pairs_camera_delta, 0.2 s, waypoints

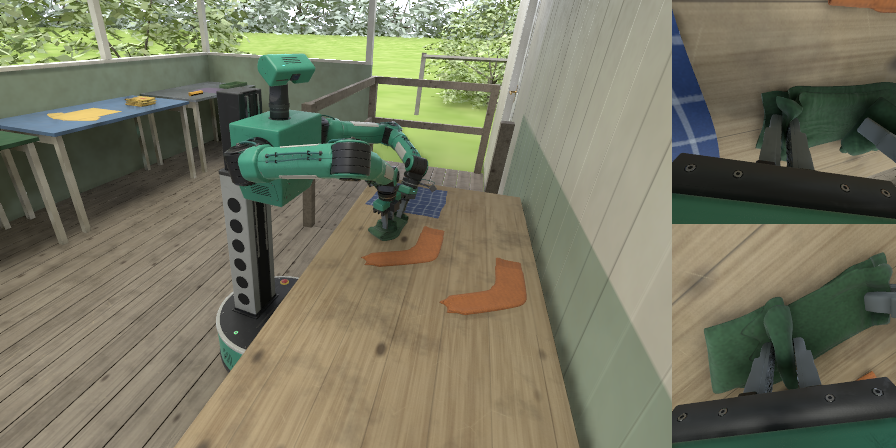R 200 -2 1433, 10 80 58, 71 -47 53, 22. L 264 -39 1532, -28 93 23, -47 7 -88, 7. Base. Camera 1493, 3 -88 -47

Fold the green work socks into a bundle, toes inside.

R: position x=-2 y=-8 z=-6 rotation rx=+0.1 ry=+0.1 rz=-0.2 grip=-1 | L: position x=-1 y=+0 z=+0 rotation rx=+0.3 ry=-0.1 rz=-0.2 grip=-1 | base forward=+0 left=+0 turn_left=+0.0
